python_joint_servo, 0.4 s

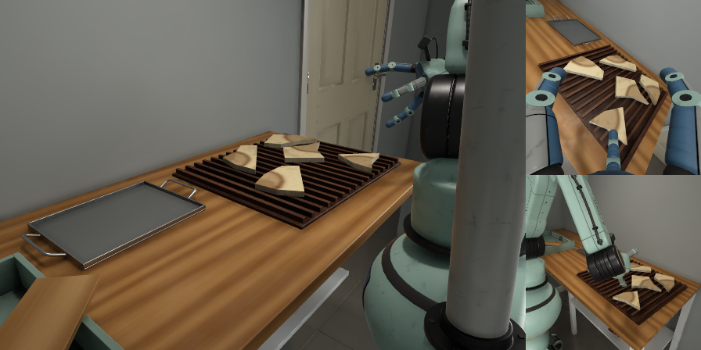R joints 85 25 117 58 88 -48, 223 -315 1106, 77 48 -43, 45 -88 -18, 142, tips 0 -80 147, 69 40 147, -69 40 147. Torso joints 300. Base. Camera -91 547 1261, 58 -73 -38, -79 -62 -1
arm.servo_j([1.476, 0.444, 2.041, 1.015, 1.540, -0.845])
arm.gripper.move(0.142)
arm.move_thumb(0.000, -0.080, 0.147)
arm.move_index(0.069, 0.040, 0.147)
arm.move_middle(-0.069, 0.040, 0.147)
torso.move(0.300)
base.move(0.000, 0.000, 0.000)

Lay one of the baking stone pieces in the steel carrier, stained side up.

arm.servo_j([1.286, 0.340, 2.013, 0.804, 1.351, -0.471])
arm.gripper.move(0.130)
arm.move_thumb(0.000, -0.075, 0.147)
arm.move_index(0.063, 0.037, 0.147)
arm.move_middle(-0.063, 0.037, 0.147)
